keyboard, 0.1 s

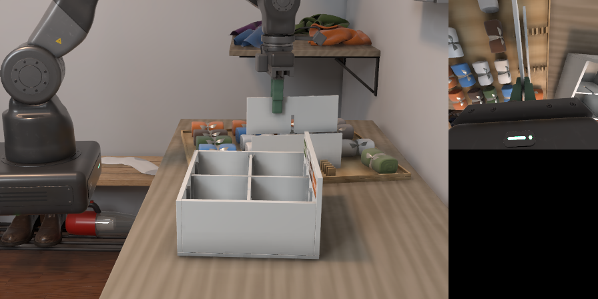R 111 273 1265, 0 100 0, 12 0 -99, 4. Base. Camera 419, 0 28 96, 100 0 0

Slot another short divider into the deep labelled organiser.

> a9 r8 s19 e1 x4
